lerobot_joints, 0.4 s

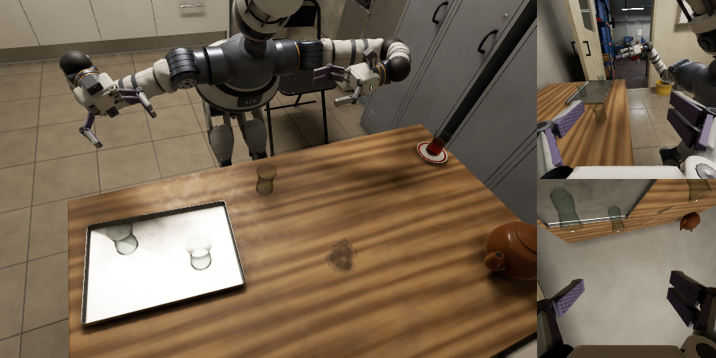R joints 3 59 -100 126 -75 -64 8, 380 -406 235, 92 35 -16, -30 92 27, 120. L joints 143 75 87 118 -9 -53 112, 353 106 234, -4 -98 -17, -100 5 -4, 120. Torso joints 296. Camera 974 -359 715, -58 31 -75, 37 92 10
{"right_j1.pos": 2.9, "right_j2.pos": 59.0, "right_j3.pos": -99.5, "right_j4.pos": 126.2, "right_j5.pos": -74.9, "right_j6.pos": -63.7, "right_j7.pos": 8.2, "right_grip.pos": 100, "left_j1.pos": 142.8, "left_j2.pos": 75.1, "left_j3.pos": 87.2, "left_j4.pos": 117.9, "left_j5.pos": -9.5, "left_j6.pos": -53.1, "left_j7.pos": 112.1, "left_grip.pos": 100, "t1.pos": 296.0}

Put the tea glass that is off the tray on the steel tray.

{"right_j1.pos": 2.9, "right_j2.pos": 59.0, "right_j3.pos": -99.6, "right_j4.pos": 126.2, "right_j5.pos": -74.8, "right_j6.pos": -63.7, "right_j7.pos": 8.2, "right_grip.pos": 100, "left_j1.pos": 145.7, "left_j2.pos": 63.9, "left_j3.pos": 81.5, "left_j4.pos": 115.3, "left_j5.pos": -20.3, "left_j6.pos": -46.3, "left_j7.pos": 120.7, "left_grip.pos": 75, "t1.pos": 296.0}
